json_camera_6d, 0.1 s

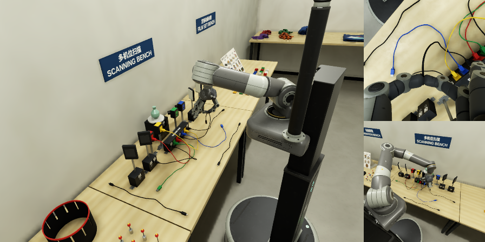R 173 -55 1525, 5 89 46, -97 16 -20, 0, tips 0 -13 158, 30 103 173, 0 7 161, -30 94 177. Base. Camera 956, -8 -85 -52
{"arm": {"position": [0.173, -0.055, 1.525], "rotation": [0.253, 0.431, -0.866, -0.966, 0.160, -0.202], "gripper": 0.000, "thumb": [0.000, -0.013, 0.158], "index": [0.030, 0.103, 0.173], "middle": [0.000, 0.007, 0.161], "ring": [-0.030, 0.094, 0.177]}, "base": [0.000, 0.000, 0.000]}

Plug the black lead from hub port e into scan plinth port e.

{"arm": {"position": [0.184, -0.053, 1.527], "rotation": [0.161, 0.454, -0.876, -0.986, 0.108, -0.125], "gripper": 0.000, "thumb": [0.000, -0.007, 0.154], "index": [0.030, 0.108, 0.171], "middle": [0.000, -0.003, 0.155], "ring": [-0.030, 0.094, 0.177]}, "base": [0.000, 0.000, 0.000]}
